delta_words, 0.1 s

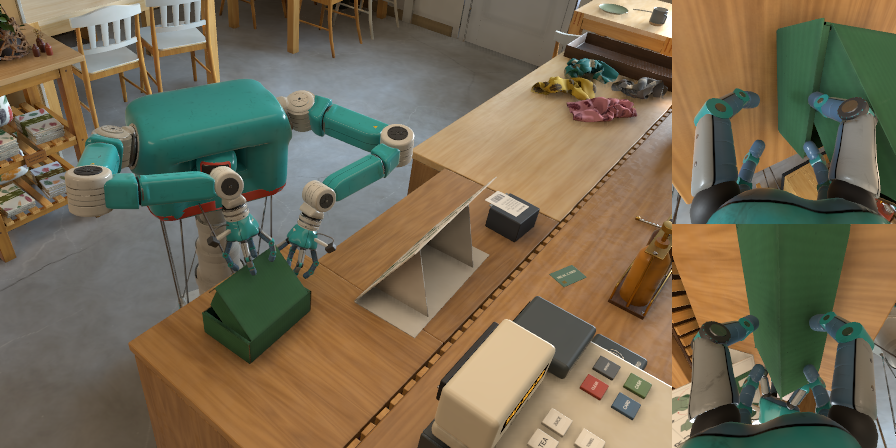R -148 1006 1083, 29 93 -22, -9 26 96, 74, tips 0 -44 123, 44 0 123, 0 44 123, -44 0 123. L -59 1105 1164, -31 86 -42, 21 -37 -91, 72, tips 0 43 123, 43 0 123, 0 -43 123, -44 0 121. Base. Camera 1973, 3 63 78, 100 -5 0

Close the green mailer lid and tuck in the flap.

R right 2 down 5 near 2 tipaway 0 open 2t500500500i500500500m500502500r500500500 L down 9 tipaway 1 tipright 1 close 1t500500500i500500500m500500500r501500503 B500500500
